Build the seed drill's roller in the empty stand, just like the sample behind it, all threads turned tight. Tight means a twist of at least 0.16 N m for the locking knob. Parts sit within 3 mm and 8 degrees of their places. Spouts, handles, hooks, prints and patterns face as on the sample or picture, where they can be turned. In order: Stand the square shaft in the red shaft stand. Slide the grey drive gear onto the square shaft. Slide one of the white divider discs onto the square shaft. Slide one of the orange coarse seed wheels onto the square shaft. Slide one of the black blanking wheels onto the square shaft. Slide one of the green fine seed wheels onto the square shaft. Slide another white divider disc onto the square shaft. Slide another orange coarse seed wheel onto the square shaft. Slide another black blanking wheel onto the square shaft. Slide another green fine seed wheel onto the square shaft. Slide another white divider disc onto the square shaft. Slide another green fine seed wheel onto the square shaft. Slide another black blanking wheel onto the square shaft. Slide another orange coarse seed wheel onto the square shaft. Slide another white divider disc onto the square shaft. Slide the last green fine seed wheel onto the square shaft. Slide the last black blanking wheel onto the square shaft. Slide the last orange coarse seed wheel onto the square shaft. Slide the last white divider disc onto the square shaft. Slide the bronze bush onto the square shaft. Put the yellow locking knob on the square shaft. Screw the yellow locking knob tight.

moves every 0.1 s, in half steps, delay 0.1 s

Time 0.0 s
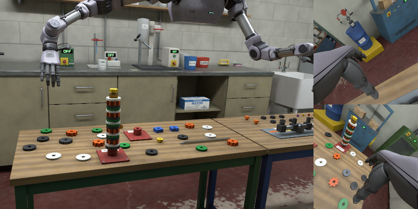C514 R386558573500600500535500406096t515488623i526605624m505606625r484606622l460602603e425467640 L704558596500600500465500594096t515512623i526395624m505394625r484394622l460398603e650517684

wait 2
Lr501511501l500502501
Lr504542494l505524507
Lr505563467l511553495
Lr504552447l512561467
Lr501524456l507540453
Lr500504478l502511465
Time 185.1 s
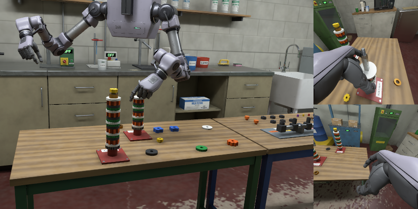C514 R349542622545589504499505400040t515509624i524584626m505543574r489540566l473538559e342529719 L480575586466589530559495580061t516504625i525399625m505457570r488458560l472461554e535553665

Li500498500m500500504r500501505l500501504
Lt500502500r500501504l500501504
hold
Lt500501500i500499500
Lt500492501i500505501
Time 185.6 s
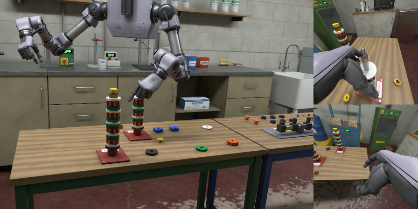C514 R349542622545589504499505400040t515509624i524584626m505543574r489540566l473538559e342529719 L480575586466589530559495580071t515512623i526396625m505456574r489460566l473462560e535553665

L500498500t500488501i499508501
L502494497t500486501i499510500
L507490493t500489500i500506499
L515482488t500495500
L523474484t500496500i500504499
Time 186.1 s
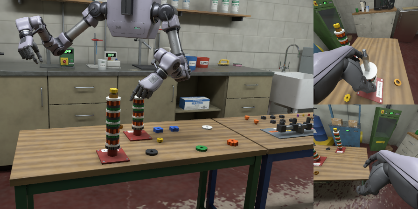C514 R349542622545589504499505400040t515509624i524584626m505543574r489540566l473538559e342529719 L481574585466589530559495580049t515496624i525409626m505456574r489460566l473462560e537551663

L531476480
L540486476500498500500i500504500
L552504473500494500500t500495500r500500499l500500499
L569520469500488500500t499500500i500501500r500500499l500501500
L581534465500482500500t500498500i500502500l500500499
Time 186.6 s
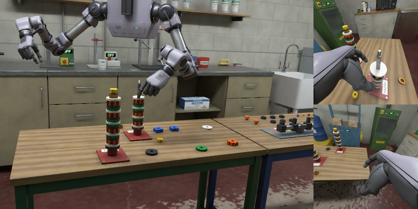C514 R349542622545589504499505400040t515509624i524584626m505543574r489540566l473538559e342529719 L491571579466589529557495582042t515492624i524413626m505456574r489460566l473462559e551545659

L589542464500478500500t500502500i500501500r500500501l500500501
L588548465500472500500r500500501
L588550465500468500500i500499500
L588554465500466500500
L586554466498466499500l500500499
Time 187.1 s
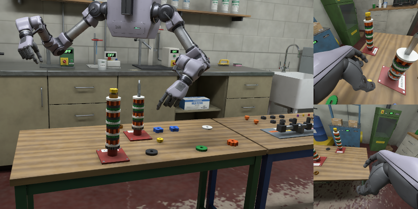C514 R349542622545589504499505400040t515509624i524584626m505543574r489540566l473538559e342529719 L514582569459589522537494593043t515493624i524414626m505456574r489460566l473462560e563537661

L587558467498464499500
L583558469498464499500
L586560469498464499500
L582560468498468499500
L581562470500470500500
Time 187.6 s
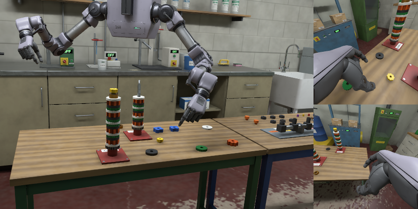C514 R349542622545589504499505400040t515509624i524584626m505543574r489540566l473538559e342529719 L536597560455589508508495600043t515493624i524413626m505456574r489460566l473462559e564536660

L576564469500474500500
L568562474498480499500
L554556476499488497500
L537546484501494498500
L521536490
